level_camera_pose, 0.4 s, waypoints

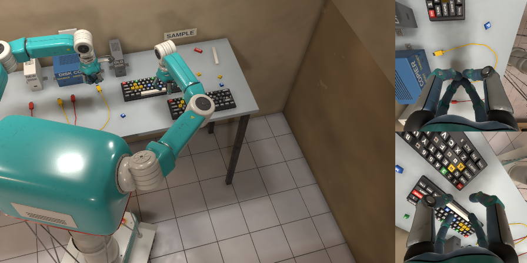R -74 1261 1064, 0 100 1, -96 1 -26, 44, tips 0 -29 123, 29 0 124, 0 29 123, -29 0 123. L -374 1215 1048, 1 100 0, 85 0 -53, 7, tips 0 13 119, 7 0 117, 0 -8 117, -7 0 117. Base. Camera 2194, 4 83 55, 100 -5 0
R482815516500600501404501474044t500500500i500500500m500500500r500500500 L406804512501600500585500447007t500500500i500500500m500500500r500500500 B500500500

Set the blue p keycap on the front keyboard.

L434828495500600499569499428030t500509504i515500506m500486506r485500506
